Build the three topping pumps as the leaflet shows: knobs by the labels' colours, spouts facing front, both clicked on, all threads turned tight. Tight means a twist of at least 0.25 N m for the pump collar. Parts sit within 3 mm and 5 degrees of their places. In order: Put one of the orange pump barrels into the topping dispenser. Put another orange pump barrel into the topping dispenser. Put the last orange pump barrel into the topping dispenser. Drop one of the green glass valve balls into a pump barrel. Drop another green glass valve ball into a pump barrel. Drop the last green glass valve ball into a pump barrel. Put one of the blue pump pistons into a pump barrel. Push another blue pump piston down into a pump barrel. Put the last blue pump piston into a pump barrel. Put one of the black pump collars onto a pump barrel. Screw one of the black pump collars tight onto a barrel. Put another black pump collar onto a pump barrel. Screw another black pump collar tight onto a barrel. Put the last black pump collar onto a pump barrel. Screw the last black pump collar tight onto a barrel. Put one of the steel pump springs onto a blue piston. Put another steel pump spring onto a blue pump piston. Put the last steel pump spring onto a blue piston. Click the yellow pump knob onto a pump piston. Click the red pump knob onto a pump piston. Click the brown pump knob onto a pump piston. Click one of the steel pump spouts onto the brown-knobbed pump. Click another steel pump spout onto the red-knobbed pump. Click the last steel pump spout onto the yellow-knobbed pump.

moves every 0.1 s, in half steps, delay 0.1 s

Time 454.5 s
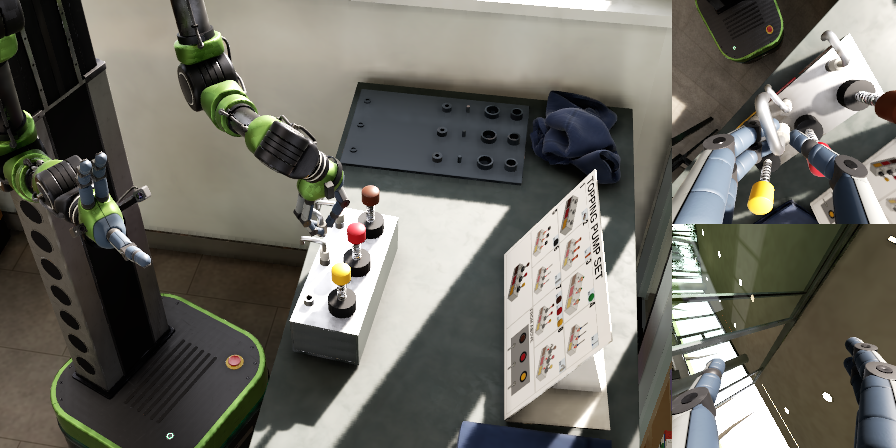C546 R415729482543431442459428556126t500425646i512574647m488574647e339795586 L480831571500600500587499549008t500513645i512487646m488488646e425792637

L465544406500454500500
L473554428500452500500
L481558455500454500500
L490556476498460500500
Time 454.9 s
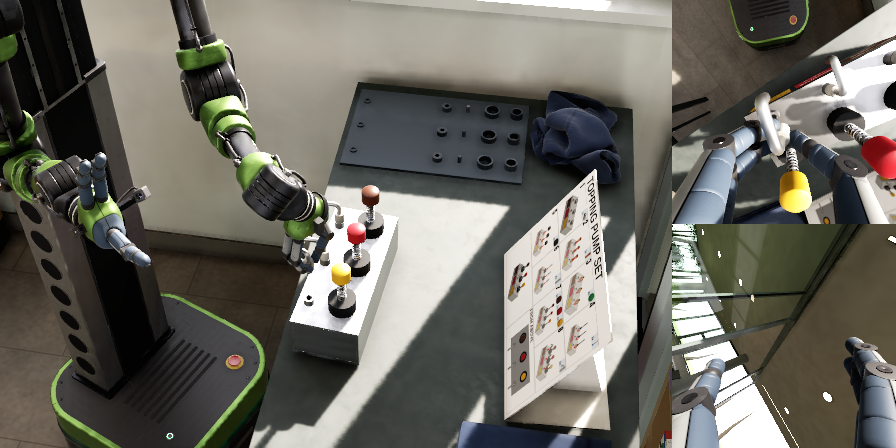C546 R415729482543431442459428556126t500425646i512574647m488574647e339795586 L474838553500600501571499571008t500513645i512487646m488488646e428784619

L496540491498474500500
hold
hold
hold
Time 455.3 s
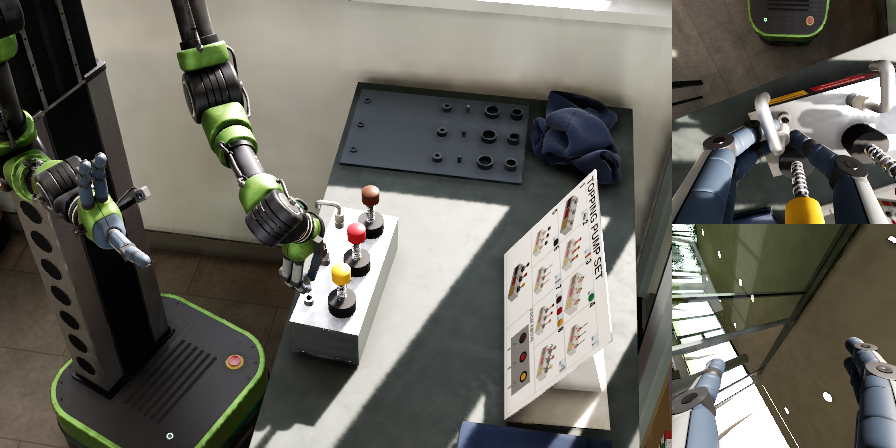C546 R415729482543431442459428556126t500425646i512574647m488574647e339795586 L473844551500600500560500580008t500513645i512487646m488488646e430782617

hold
hold
hold
L499500504
hold
L501500504
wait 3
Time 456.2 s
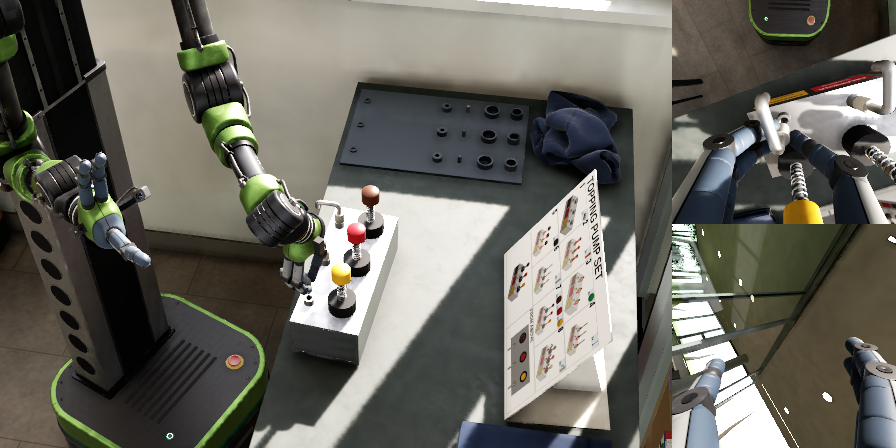C546 R415729482543431443458428556126t500425646i512574647m488574647e339795586 L473845551500600500560500580008t500513645i512487646m488488646e430782617

L501510504497500505500
L503522505494502510500
L503530505495502512500
L503530505
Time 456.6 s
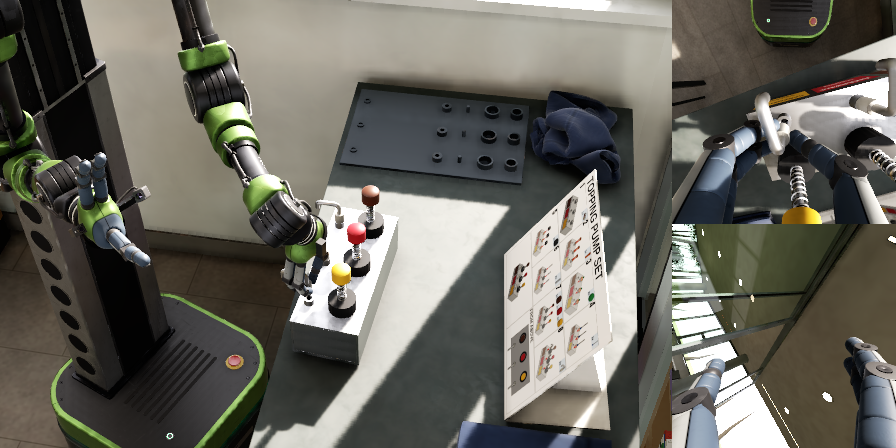C546 R415729482543431443458428556126t500425646i512574647m488574647e339795586 L473847551497600499560503580008t500513645i512487646m488488646e430782617

L501520504
hold
L499502502
hold
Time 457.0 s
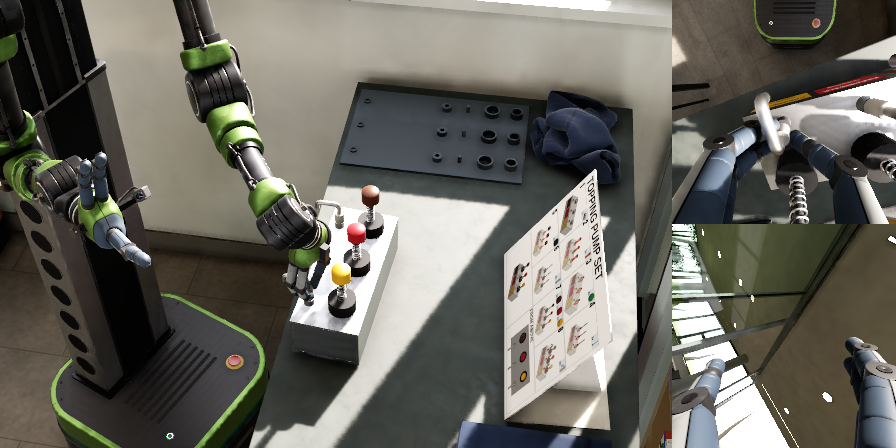C546 R415729482543431443458428556126t500425646i512574647m488574647e339795586 L474850551495600498560505579008t500513645i512487646m488488646e431782617

Lt500490496i500511495
hold
hold
L499510502t500486494i500513494m500513494
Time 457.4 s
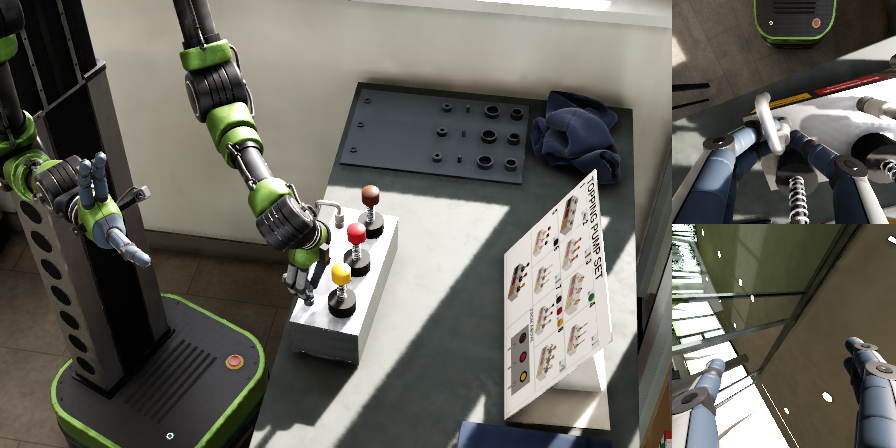C546 R415729482543431443458428556126t500425646i512574647m488574647e339795586 L474850551495600498560505579008t500513645i512487646m488488646e431782617

L499518502t500476487i500522489m500521490
L499526502t500468479i500528484m500527485
L498528500m500527485
L499534502t500469481i500528485
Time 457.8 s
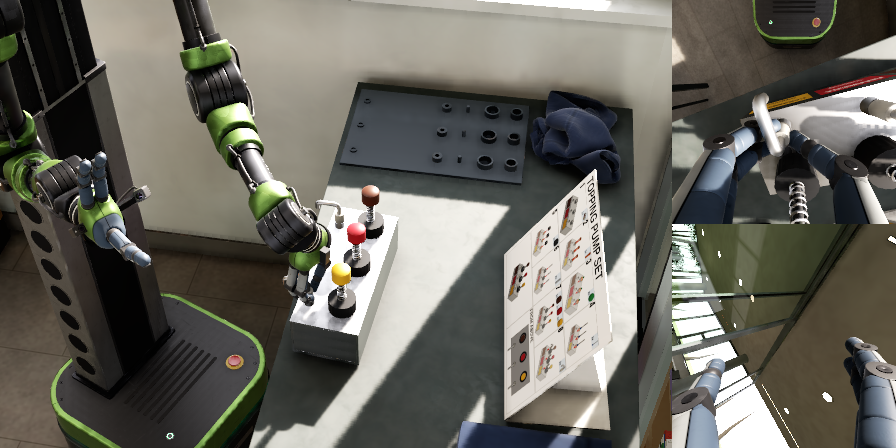C546 R415729482543431443458428556126t500425646i512574647m488574647e339795586 L474853551495600498561505579006t500511644i512488645m488489645e431782617

L499540502500502500500
L499540502t500468479i500526487
hold
hold
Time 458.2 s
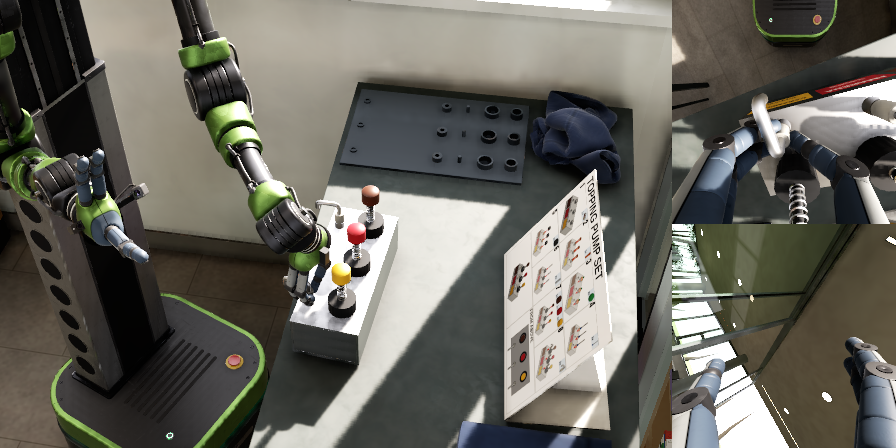C546 R414728483543430443458428556126t500425646i512574647m488574647e339794586 L474853551495600497561505579005t500511643i512488645m488489645e432781616

hold
hold
hold
L499518502t500483492i500514495m500514495
L498502500t500500501i500501500m500501500
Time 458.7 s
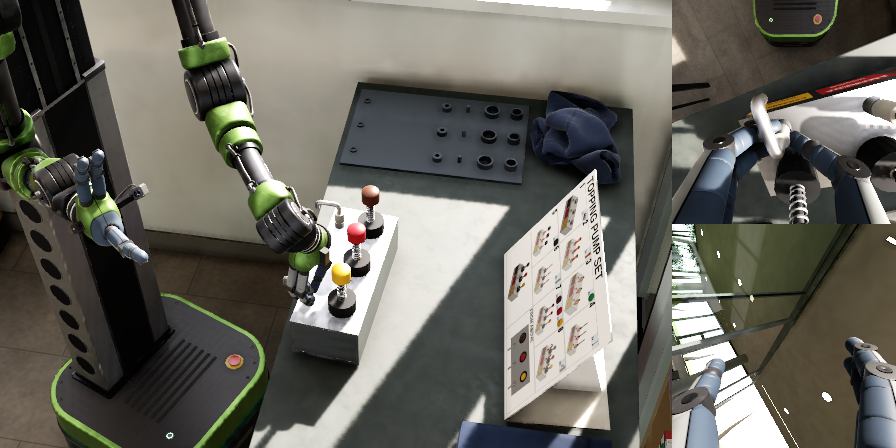C546 R414728483543430443458428556126t500425646i512574647m488574647e339795586 L474853551495600496561506579005t500512642i512488645m488490644e432782616

L498500500t500501500i500499500m500499500
L499496502t500502500i500498500m500497500
L499474502t500502499i500497500m500496500
L497450505500502498500t500508500i500491500m500489500
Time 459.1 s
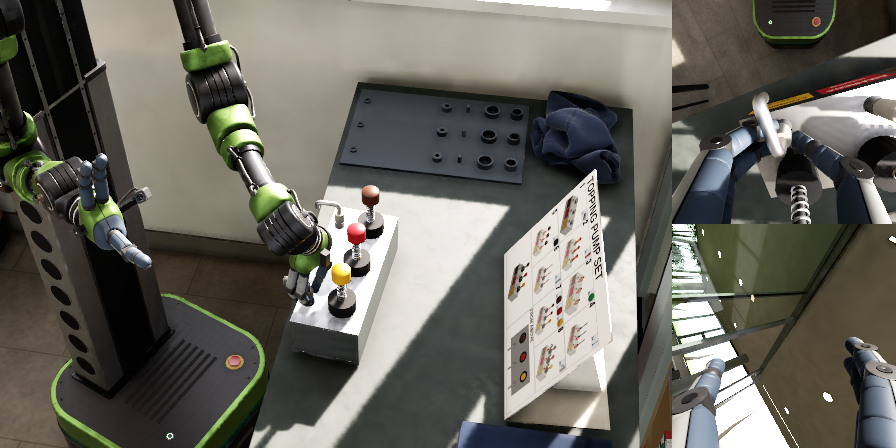C546 R416729481543431442459428556126t500425646i512574647m488574647e339795586 L474854551494600498561505579012t500515643i512485645m488487645e431782617

L495436505500512498500t500521501i500480500m500481501
L496438507501522498500t500527502i500474501m500474502
L492444508501536496500t500520502m500479501
L490450511503544495500
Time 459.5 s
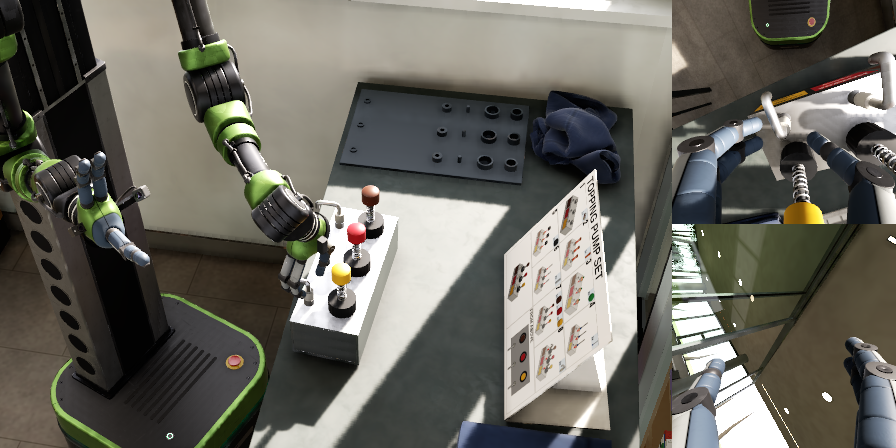C546 R415729482543431443458428556126t500425646i512574647m488574647e339795586 L473844552496600498567504574056t500538645i512464646m488466647e430783619

L483456516502548493500
L481458523501550494500m500498500
L476462528501550494500
L474466531499552496500
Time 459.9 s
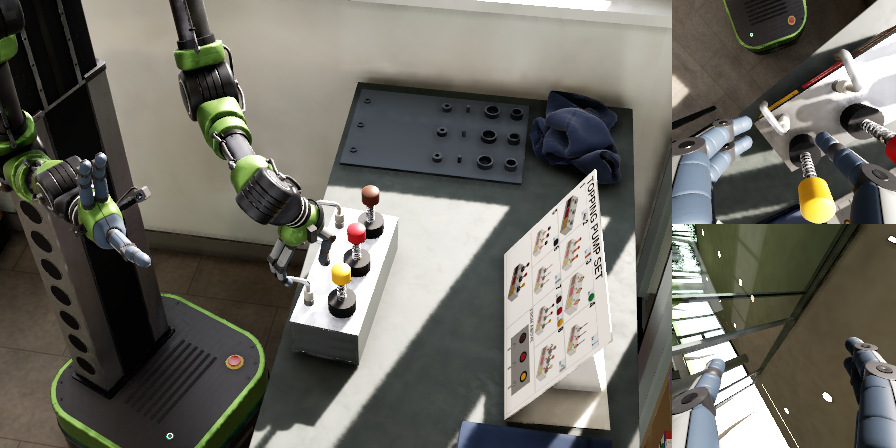C546 R415729482543431443458428556126t500425646i512574647m488574647e339795586 L471837554498600500584502554069t500544646i512457646m488458646e426787624

L472470531501552498500
L471474534500552498500
L471476534500552498500
L469478534500550500500
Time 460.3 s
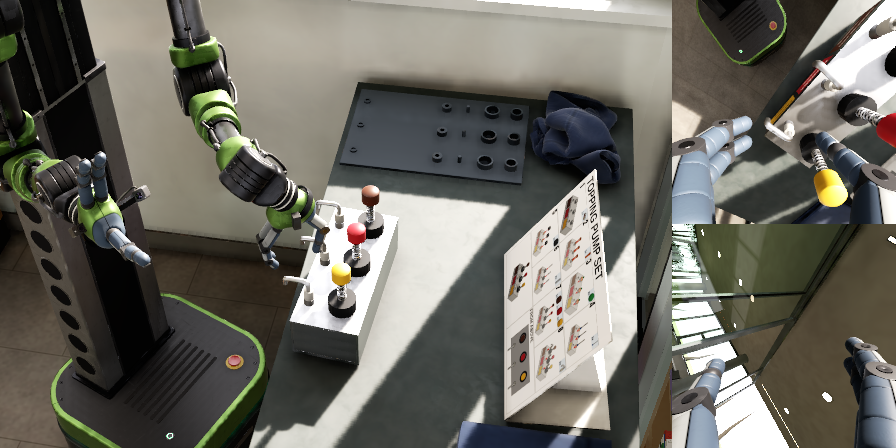C546 R415729482543431443458428556126t500425646i512574647m488574647e339795586 L467832559500600500596500528069t500544646i512457646m488457646e422791633

L469478534500550500500
L469478534500550500500
L469480534500552500500
L469480534500552500500
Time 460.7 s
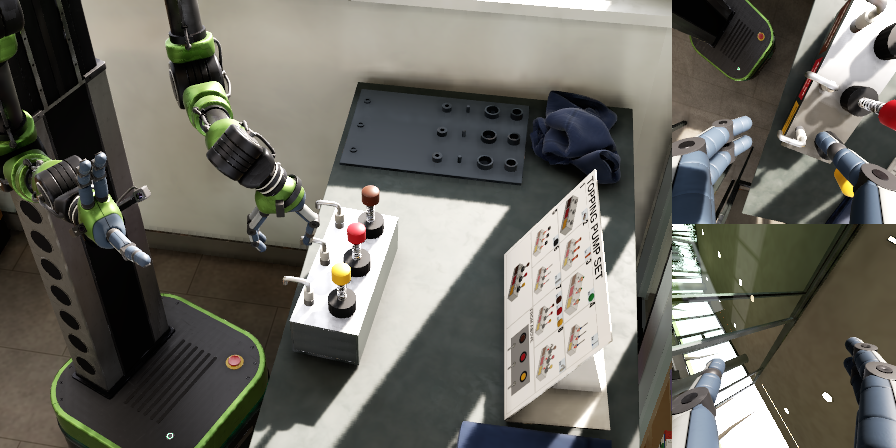C546 R415729482543431443458428556126t500425646i512574647m488574647e339795586 L462829564500600500600500501069t500544646i512457646m488457646e418794642

L469486534500550500500
L471492534500548500500
L479496524500534500500
hold
